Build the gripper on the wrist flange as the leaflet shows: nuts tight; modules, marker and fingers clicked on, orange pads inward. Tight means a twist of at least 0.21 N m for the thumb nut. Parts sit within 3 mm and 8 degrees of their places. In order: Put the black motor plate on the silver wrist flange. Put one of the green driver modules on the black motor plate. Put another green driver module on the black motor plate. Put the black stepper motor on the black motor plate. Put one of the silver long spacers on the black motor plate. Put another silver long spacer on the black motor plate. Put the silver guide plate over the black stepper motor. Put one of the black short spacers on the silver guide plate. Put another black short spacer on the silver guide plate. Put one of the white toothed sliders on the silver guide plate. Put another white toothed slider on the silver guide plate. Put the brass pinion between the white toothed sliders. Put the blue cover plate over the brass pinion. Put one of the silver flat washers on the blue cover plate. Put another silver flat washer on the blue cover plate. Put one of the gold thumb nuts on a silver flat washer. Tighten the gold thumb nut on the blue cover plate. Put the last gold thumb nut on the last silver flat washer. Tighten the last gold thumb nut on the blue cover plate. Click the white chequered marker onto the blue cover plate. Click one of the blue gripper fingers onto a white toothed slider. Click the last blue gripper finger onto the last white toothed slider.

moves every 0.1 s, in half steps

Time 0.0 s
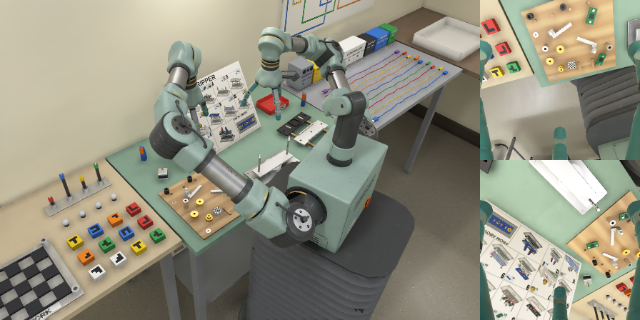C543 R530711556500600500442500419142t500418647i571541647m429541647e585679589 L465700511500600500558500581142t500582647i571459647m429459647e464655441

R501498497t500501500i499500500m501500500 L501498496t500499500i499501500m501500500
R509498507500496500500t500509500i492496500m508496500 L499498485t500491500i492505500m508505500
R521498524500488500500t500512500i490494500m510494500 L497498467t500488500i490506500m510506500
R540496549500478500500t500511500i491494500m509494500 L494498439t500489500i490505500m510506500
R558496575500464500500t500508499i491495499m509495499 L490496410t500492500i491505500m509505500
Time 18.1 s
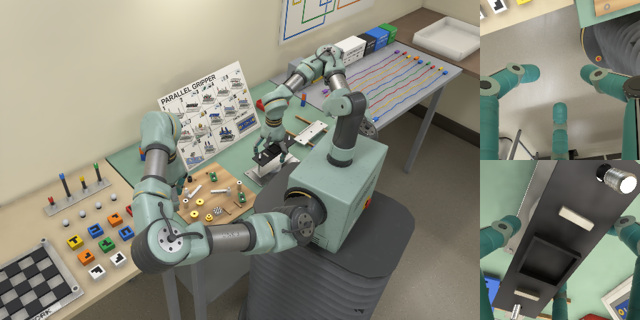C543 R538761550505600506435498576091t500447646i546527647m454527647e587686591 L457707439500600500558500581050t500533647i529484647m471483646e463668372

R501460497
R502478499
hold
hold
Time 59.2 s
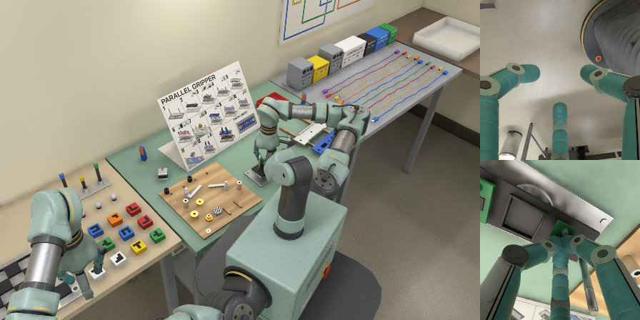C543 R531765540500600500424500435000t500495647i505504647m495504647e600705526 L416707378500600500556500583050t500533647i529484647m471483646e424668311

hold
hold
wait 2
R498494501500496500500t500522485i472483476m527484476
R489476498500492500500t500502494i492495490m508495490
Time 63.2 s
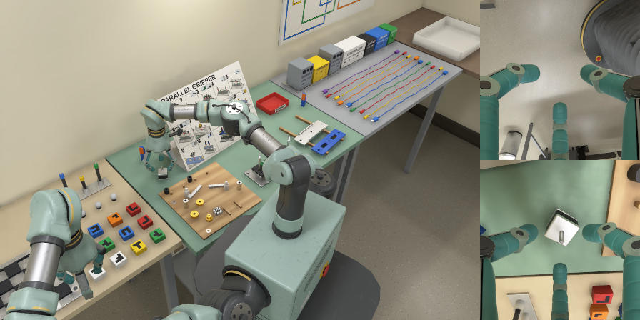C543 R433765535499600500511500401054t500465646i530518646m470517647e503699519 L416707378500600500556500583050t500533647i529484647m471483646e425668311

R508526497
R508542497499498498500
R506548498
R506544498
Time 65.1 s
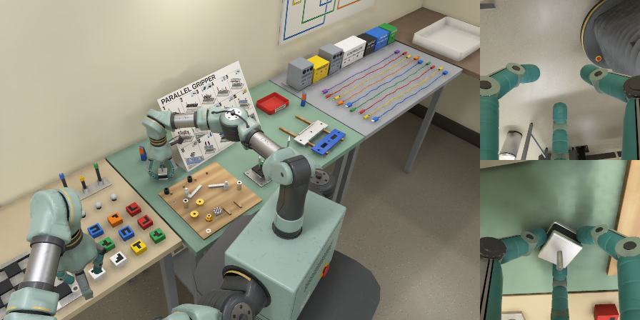C543 R434775534500600500512500401037t500475647i524514647m477513647e502705519 L416707378500600500556500583050t500533647i529484647m471483646e425668311

Rt500508497i487493495m514492495
Rt500510495i485492493m516491493
Rt500510496m515493494
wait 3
R502476499
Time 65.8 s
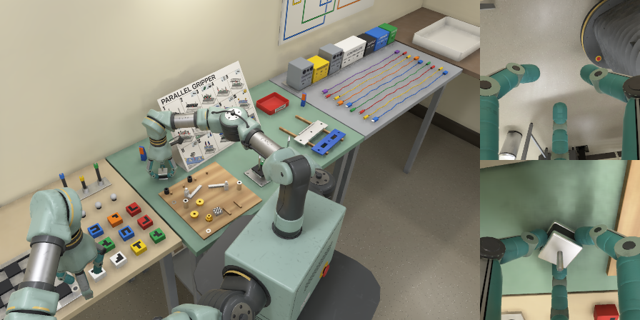C543 R434775534500600500512500401034t500476646i524513646m478512646e503705519 L416707378500600500556500583050t500533647i529484647m471483646e425668311

R502450499
R502414499
R510386499
R537364502500492500500
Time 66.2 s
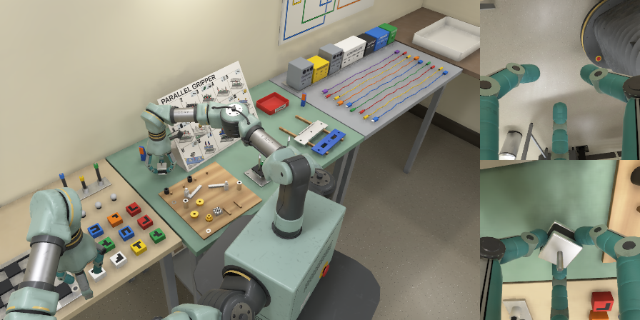C543 R434766534500600500512500401034t500476646i524513646m478512646e503700519 L416707378500600500556500583050t500533647i529484647m471483646e425668311

R570360507500484500500
R617380513499478498500
R652410517499474498500
R678444519497472499500i485494494m516494494
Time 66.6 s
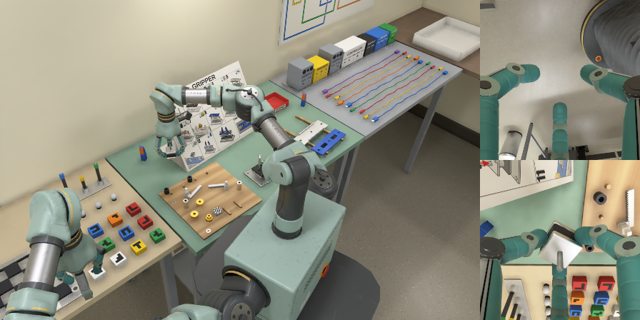C543 R447748536500600501521500402034t500477646i524513646m478512646e517687526 L416707378500600500556500583050t500533647i529484647m471483646e425668311

R689466521497472499500
R694482522497472499500
R696492521497472499500
R695496519497472499500
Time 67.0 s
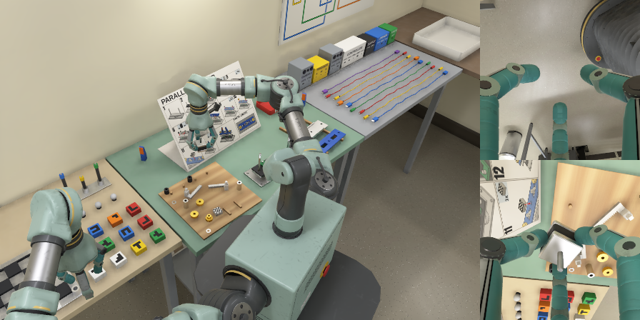C543 R474744540500600500535500406034t500477646i524513646m478512647e545685534 L416707378500600500556500583050t500533647i529484647m471483646e425668311

R695498519497470499500
R695498519497470499500
R693500520499472496500
R692506518499472496500
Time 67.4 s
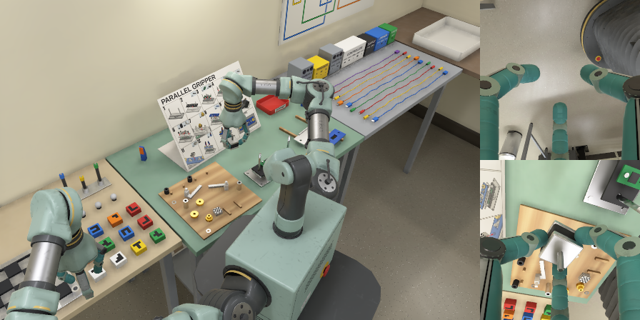C543 R503744544500600499548499412034t500477646i524513646m478512647e573688534 L416707378500600500556500583050t500533647i529484647m471483646e425668311

R691514519499472496500
R677532517497472499500
R658550515497474499500t500508497i484495494
R620570509497478499500
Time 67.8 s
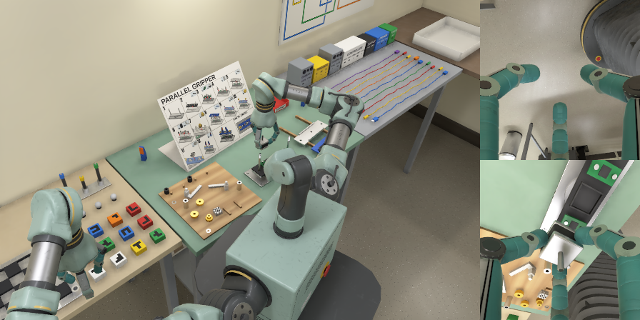C543 R530747547501600498560498420034t500477646i523513646m478512647e596699528 L416707378500600500556500583050t500533647i529484647m471483646e425668311

R580582506499484498500
R543578502499490498500
R519566500
R508542499m517495493
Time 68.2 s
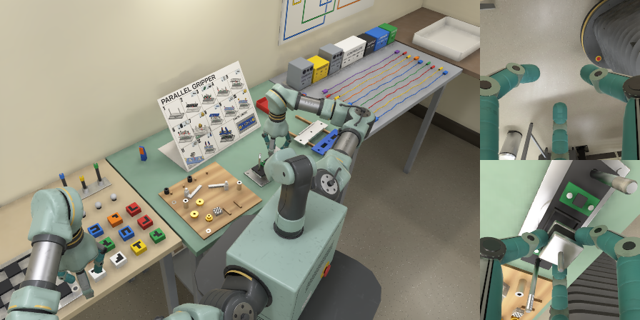C543 R540760548502600498566497425034t500477646i523513646m478512647e604706524 L416707378500600500556500583050t500533647i529484647m471483646e424668311

hold
hold
hold
hold
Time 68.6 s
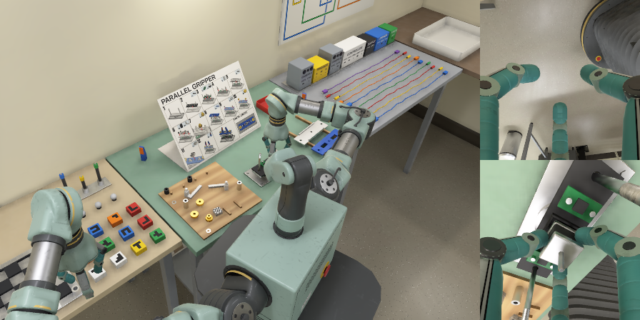C543 R540763548502600498566497425034t500477646i523513646m478513647e604707523 L416707378500600500556500583050t500533647i529484647m471483646e424668311

hold
hold
hold
R499496496
hold
hold
R499496496
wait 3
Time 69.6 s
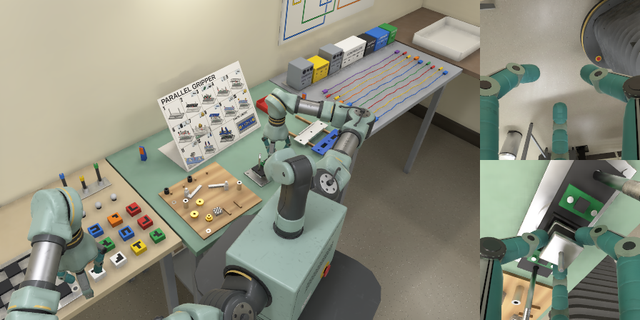C543 R540763548502600498566497425034t500477646i523513646m478513647e604707523 L416707378500600500556500583050t500533647i529484647m471483646e424668311

hold
R501498497503498501500
R501502497503498503500
R501506497t500506497i484495494m517495493
R501510497
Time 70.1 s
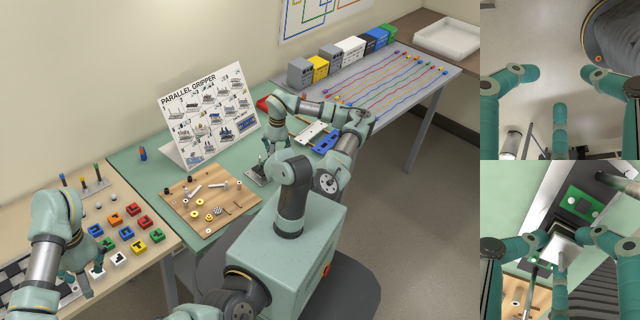C543 R540764548501600499567499425034t500477645i523513646m478513647e605707523 L416707378500600500556500583050t500533647i529484647m471483646e424668311

R501512497
R501512497
R501510497
hold
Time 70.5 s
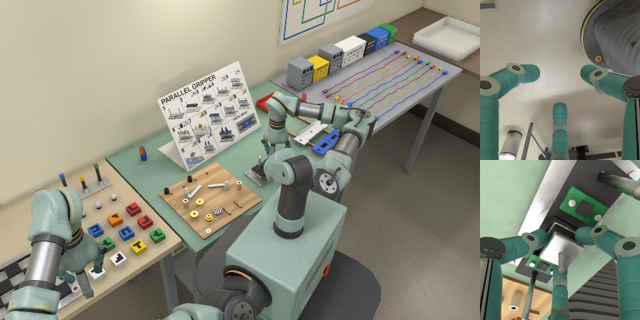C543 R540766548501600499567499425034t500477645i523513646m478513647e605707523 L416707378500600500556500583050t500533647i529484647m471483646e424668311

hold
hold
hold
Rt500504499i488497496m513496496
Rt500501500i496499499m504499499
